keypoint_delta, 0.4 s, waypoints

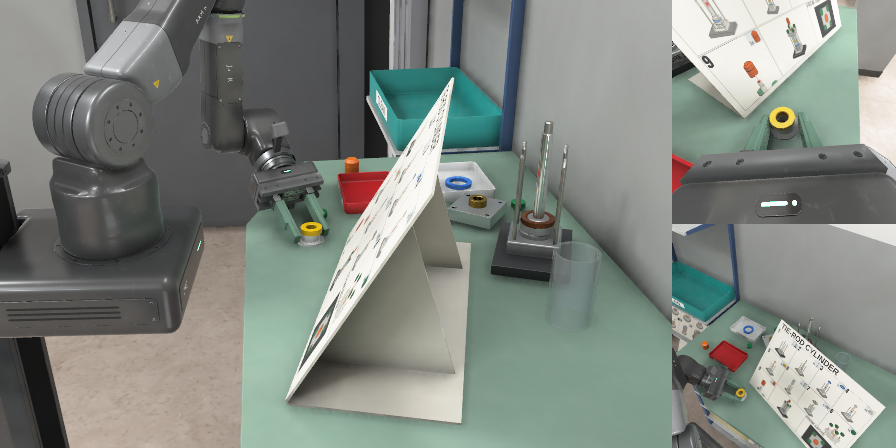R -51 515 1038, 41 49 -77, -88 0 -47, 39. Base. Camera 531, -1 44 90, 100 2 0

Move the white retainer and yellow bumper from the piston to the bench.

R500499500514502507487502493 B500500500
